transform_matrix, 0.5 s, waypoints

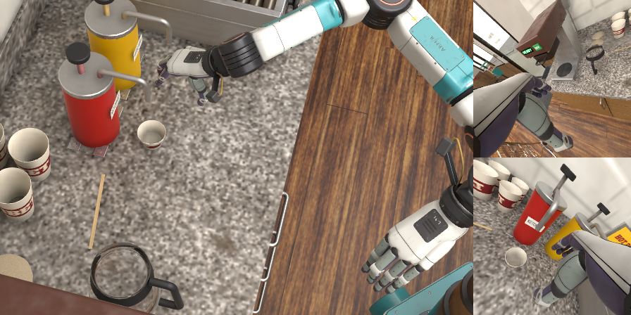R 501 -651 150, 6 -7 -100, 54 -84 9, 85, tips 15 -3 122, 21 97 121, 4 98 123, -13 99 119, -28 96 101. L 448 -51 432, 0 0 -100, -100 0 0, 93, tips 15 10 122, 21 -103 119, 4 -105 123, -13 -106 119, -28 -102 98. Camera 966 190 1556, -30 -40 -87, -86 51 6
right matrix: 0.842 0.535 0.064 0.501 0.539 -0.840 -0.065 -0.651 0.019 0.089 -0.996 0.150; gripper: 0.085; thumb: 0.015 -0.003 0.122; index: 0.021 0.097 0.121; middle: 0.004 0.098 0.123; ring: -0.013 0.099 0.119; little: -0.028 0.096 0.101
left matrix: 0.001 -1.000 -0.002 0.448 -1.000 -0.001 0.000 -0.051 0.000 0.002 -1.000 0.432; gripper: 0.093; thumb: 0.015 0.010 0.122; index: 0.021 -0.103 0.119; middle: 0.004 -0.105 0.123; ring: -0.013 -0.106 0.119; little: -0.028 -0.102 0.098

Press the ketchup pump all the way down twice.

right matrix: 0.687 0.692 0.222 0.533 0.727 -0.657 -0.201 -0.677 0.007 0.299 -0.954 0.254; gripper: 0.086; ring: -0.013 0.098 0.119; little: -0.028 0.097 0.101
left matrix: 0.001 -1.000 0.000 0.448 -1.000 -0.001 0.000 -0.051 0.000 0.000 -1.000 0.432
